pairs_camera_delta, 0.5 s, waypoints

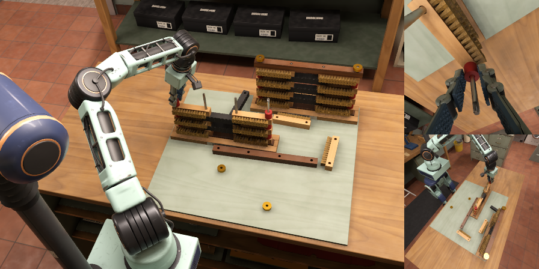R -91 -127 1585, -14 51 85, -56 67 -49, 24. Base. Camera 2131, -11 -64 -76

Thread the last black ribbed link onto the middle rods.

position x=-1 y=-5 z=-7 rotation rx=+0.0 ry=+0.1 rz=+0.1 grip=+11 | base forward=+0 left=+0 turn_left=+0.0
